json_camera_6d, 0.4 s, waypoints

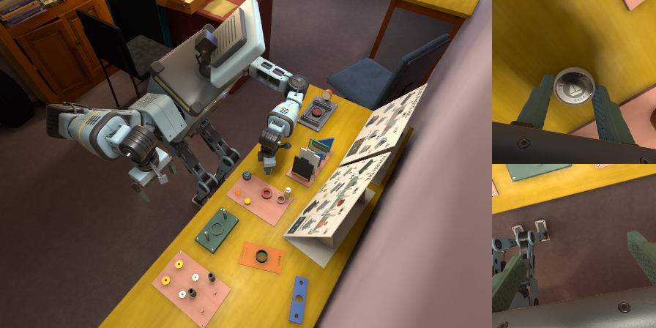R -272 65 902, 1 56 83, -58 68 -45, 110. L 97 18 1299, 1 56 83, 7 83 -56, 43. Base. Camera 1112, -1 -56 -83
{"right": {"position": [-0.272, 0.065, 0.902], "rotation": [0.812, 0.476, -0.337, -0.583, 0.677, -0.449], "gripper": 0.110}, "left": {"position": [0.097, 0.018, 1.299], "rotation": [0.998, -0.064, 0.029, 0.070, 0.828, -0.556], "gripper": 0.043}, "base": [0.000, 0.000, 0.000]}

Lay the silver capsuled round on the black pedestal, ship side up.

{"right": {"position": [-0.272, 0.065, 0.902], "rotation": [0.812, 0.476, -0.337, -0.583, 0.677, -0.449], "gripper": 0.110}, "left": {"position": [0.134, -0.040, 1.299], "rotation": [0.994, 0.087, -0.074, -0.113, 0.825, -0.554], "gripper": 0.038}, "base": [0.000, 0.000, 0.000]}
